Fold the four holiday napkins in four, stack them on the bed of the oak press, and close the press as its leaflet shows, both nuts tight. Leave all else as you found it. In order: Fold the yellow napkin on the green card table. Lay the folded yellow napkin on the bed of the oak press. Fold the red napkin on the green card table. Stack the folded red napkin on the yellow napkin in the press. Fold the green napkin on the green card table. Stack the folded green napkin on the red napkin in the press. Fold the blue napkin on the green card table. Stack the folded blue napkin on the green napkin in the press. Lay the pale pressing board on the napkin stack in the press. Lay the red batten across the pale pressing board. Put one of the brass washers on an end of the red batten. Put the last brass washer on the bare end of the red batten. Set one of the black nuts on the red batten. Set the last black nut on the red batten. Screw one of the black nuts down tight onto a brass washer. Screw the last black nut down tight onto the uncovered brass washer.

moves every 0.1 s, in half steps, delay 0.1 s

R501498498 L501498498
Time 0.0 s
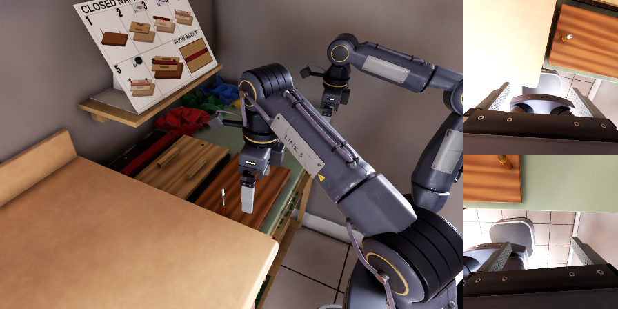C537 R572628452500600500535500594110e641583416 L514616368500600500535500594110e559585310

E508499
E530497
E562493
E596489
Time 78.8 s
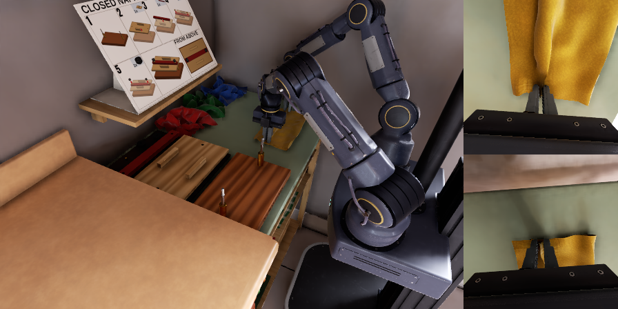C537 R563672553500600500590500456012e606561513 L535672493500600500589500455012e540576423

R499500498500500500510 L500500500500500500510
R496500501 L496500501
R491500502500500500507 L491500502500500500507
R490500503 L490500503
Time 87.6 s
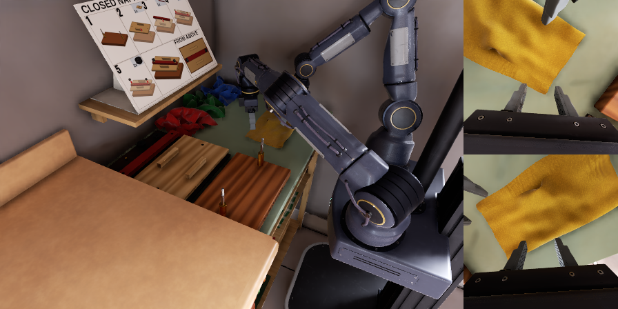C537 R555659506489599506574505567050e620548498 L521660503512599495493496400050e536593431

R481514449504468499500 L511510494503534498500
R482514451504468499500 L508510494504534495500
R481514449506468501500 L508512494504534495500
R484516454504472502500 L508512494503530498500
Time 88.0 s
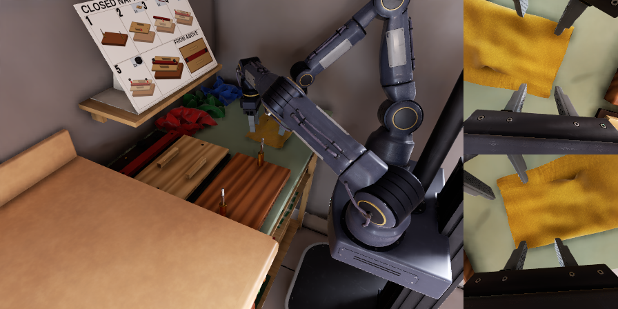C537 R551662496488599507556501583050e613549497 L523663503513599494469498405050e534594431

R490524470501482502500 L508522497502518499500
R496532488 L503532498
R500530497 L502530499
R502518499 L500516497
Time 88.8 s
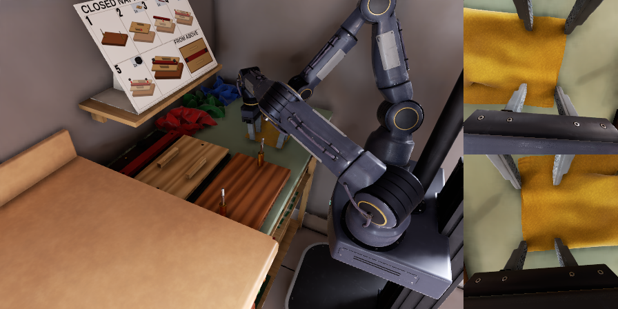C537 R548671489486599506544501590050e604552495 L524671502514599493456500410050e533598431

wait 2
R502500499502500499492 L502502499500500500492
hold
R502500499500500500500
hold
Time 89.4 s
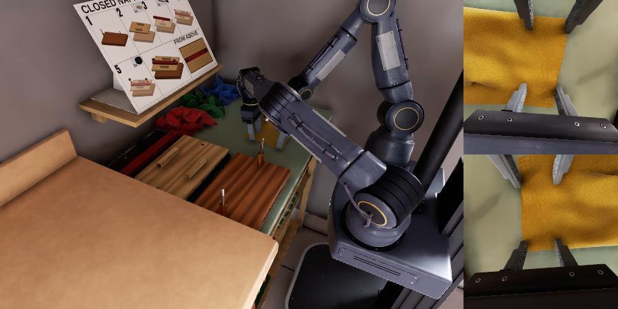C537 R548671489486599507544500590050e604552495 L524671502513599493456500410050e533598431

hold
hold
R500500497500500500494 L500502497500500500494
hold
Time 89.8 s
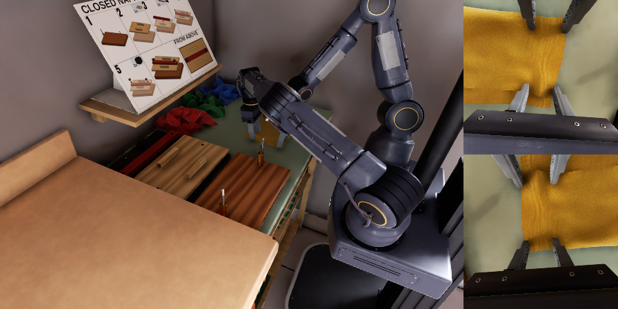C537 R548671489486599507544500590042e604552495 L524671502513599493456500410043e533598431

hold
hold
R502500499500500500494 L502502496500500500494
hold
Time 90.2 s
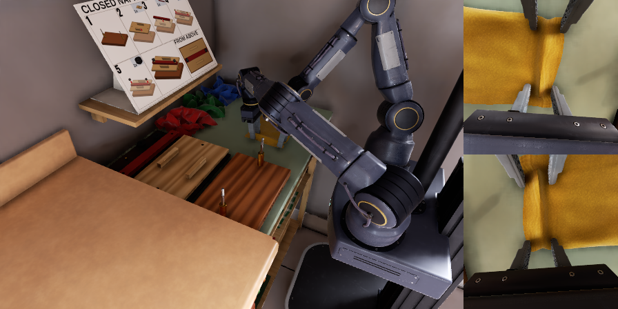C537 R548671489486599506544500590036e604552495 L524671502513599493456500410037e533598431

L502502499
hold
R502500499502500499493 L502502499500500500493
hold
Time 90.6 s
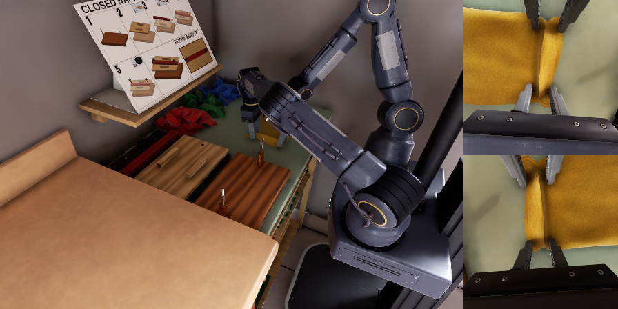C537 R548671489486599506544501590030e604552495 L524671502513599493456500410031e533598431

hold
hold
R500502500500500500494 L502502496500500500494
hold
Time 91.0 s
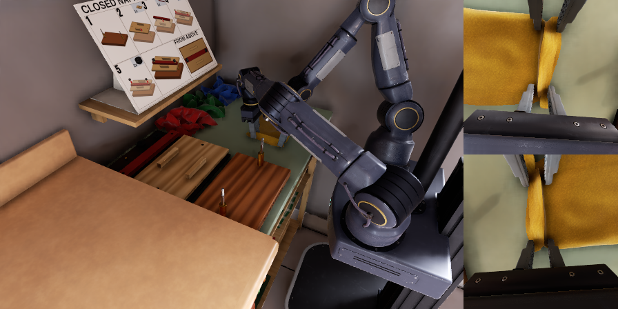C537 R548671489486599507544500590018e604552495 L524671502513599493456500410019e533598431

R502500499
L502502499
R502500499500500500494 L502502499500500500493
hold
hold
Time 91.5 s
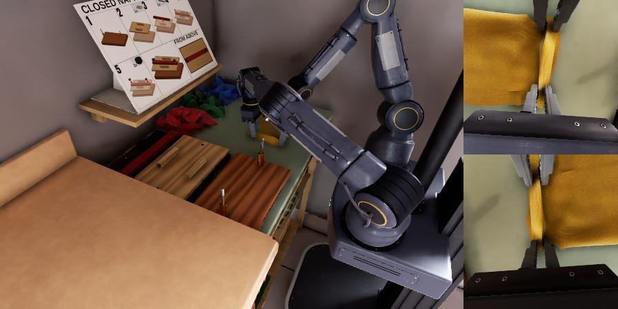C537 R548671489486599506544500590012e604552495 L524671502513599493456500410012e533598431

hold
R502500499501500502496 L502502499502500499496
hold
hold
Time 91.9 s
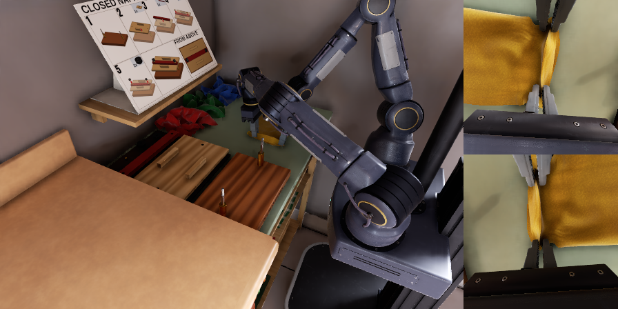C537 R548671489486599507544500590007e604552495 L524671502513599494456500410006e533598431

hold
R500500497500500500495 L500502497500500500495
hold
hold
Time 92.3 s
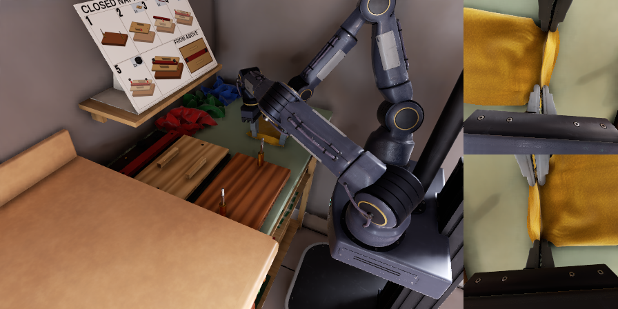C537 R548671489486599507544500590002e604552495 L524671502514599494456500410003e533598431

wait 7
R500488500 L500488497
R501474502 L500474497
R504464502 L503464498
R505462504 L503460498
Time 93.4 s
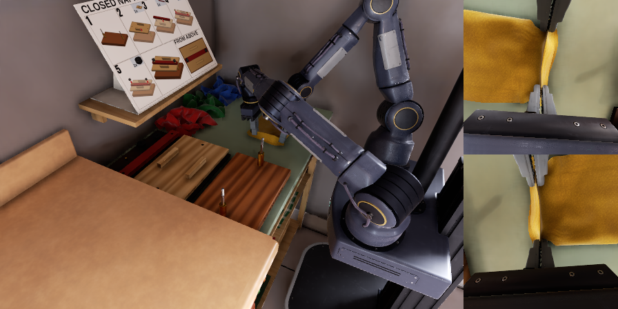C537 R548668490486599506544501590002e606551495 L524668502514599493456500410003e533597430

R507450509502496499500 L505448504500496500500
R511436517501492502500 L509436511500492503500
R514428522502490503500 L511428514501490504500
R517428522502490503500 L513428513502490503500
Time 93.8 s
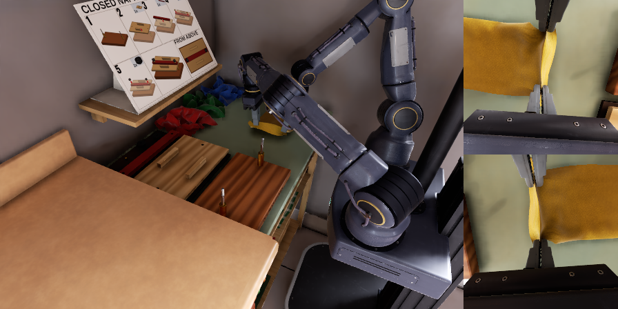C537 R550657493485599507541500591002e616548496 L525657504513599494459500409003e535593431

R516430521501490502500 L511430511502490503500
R514428522501490502500 L511428511502490503500
R514430522502490503500 L510428513502490503500
R513434520502490503500 L510432513501490502500
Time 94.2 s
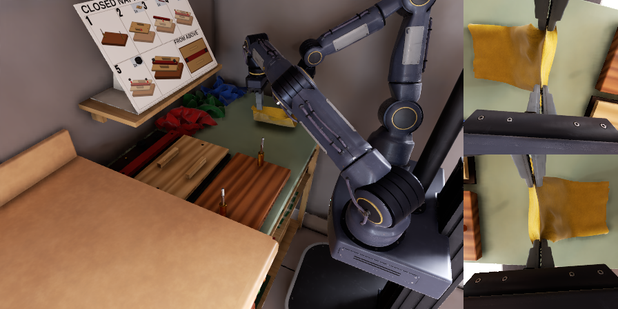C537 R553642498482598507534500594002e631546495 L528642507511599496466500406003e541588433

R509458511 L506458505
R504484502
hold
L500500497
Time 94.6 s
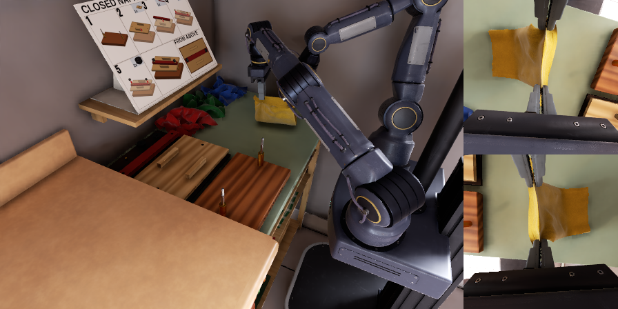C537 R555634500481598507531500595002e638545493 L529634508510599497469500405003e545587436

L503500498501498502500
hold
L500498497
R500500497
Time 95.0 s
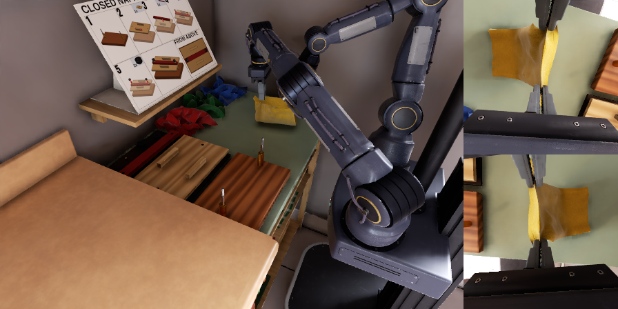C537 R555634500481598507531500595002e638545493 L529635508510599497470500405003e545586435

hold
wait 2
R516466501505486504500 L513466487505488504500
R528434504509472508500 L524432479509474508500
R538416503510468510500 L533414474511468511500
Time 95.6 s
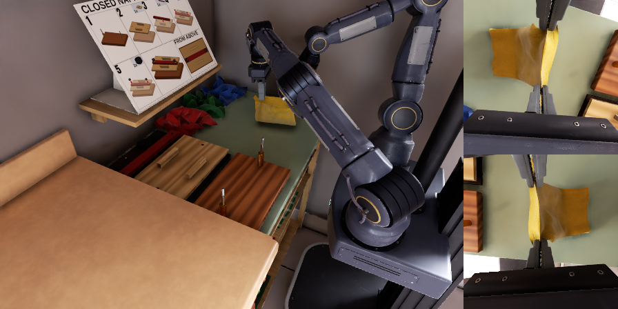C537 R555633501480598507528499596002e640545493 L529633508509600498473501404003e544584433

R536420505510468510500 L532420475510470510500
R533420507510468510500 L529420475509470508500
R531424501509468508500 L529424472509468508500
R523442487509470505500 L525442460508470507500e510452444
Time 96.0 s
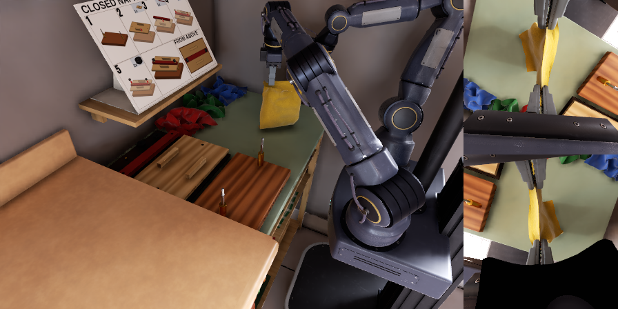C537 R563616502471595508504493600002e657546487 L536616503501600507495507400003e547569422

R515464471510472503500 L520464447508472504500e499456430
R509476463510474503500 L515474438508474501500
R509476460508474501500 L517474437508474501500
R512474460508474501500 L518474435508474501500
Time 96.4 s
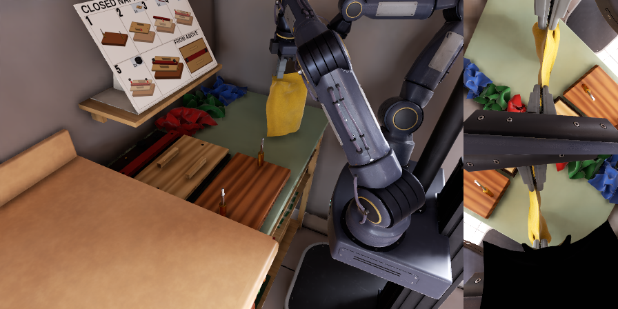C537 R566606498466594508484486598002e665549486 L540606493495599513515514402003e549559408

R511476461508474501500 L517476437508474501500
R511476461507474502500 L517474437507474502500
R511476461507474502500 L517474437507474502500
R511476461508474501500 L518476438508474501500
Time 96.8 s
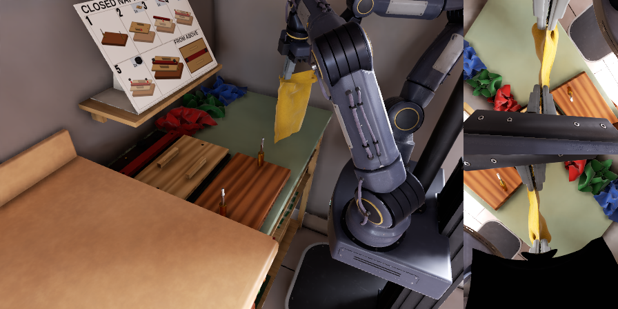C537 R569601490463593506466480592002e668550486 L544601480491598518534520408003e552551392

R509476460508474501500 L515478435508474501500
R500484454508474501500 L510484431507474499500
R491492446507476499500 L503492429506476498500
R485498441508476497500 L499496427505476496500
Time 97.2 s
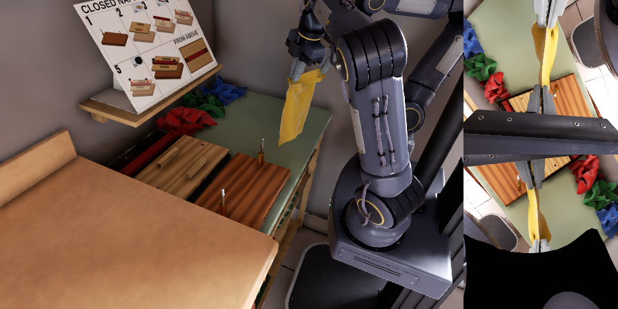C537 R570597481461592505449474582002e670551487 L547597467486597522550526417003e559546376

R485498441506476495500 L501496426505476496500
R486496443505478496500 L501496426506478498500
R486496443506478498500 L502496425506478498500
R486496443506476498500 L501496426505476496500
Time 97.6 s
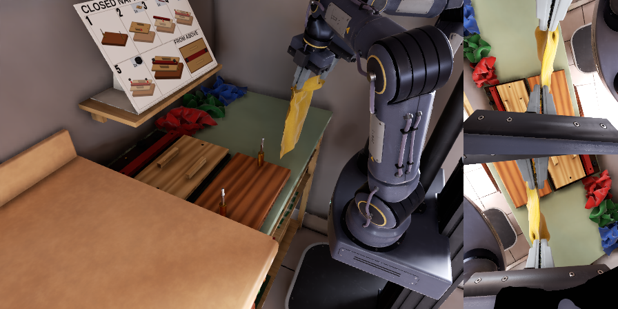C537 R567597469463593503435472571002e663549489 L547596452485596524564528428003e567544360

R486498443506476498500 L499496427506476495500
R486498443506476498500 L499496427506478495500
R485498441506478498500 L501496426506478498500
R482498441505484496500 L493500429503482498500
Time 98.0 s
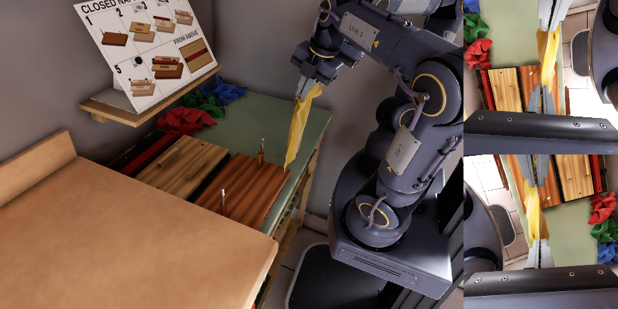C537 R563596457465594501424471557002e654547491 L546596436483595526576529442003e579546346

R476500440503490498500 L484502434502490499500
R475502438502492499500 L480502435502494499500
R475502438500494500500 L480500435500494500500
R475502436500494500500 L480502432500494500500
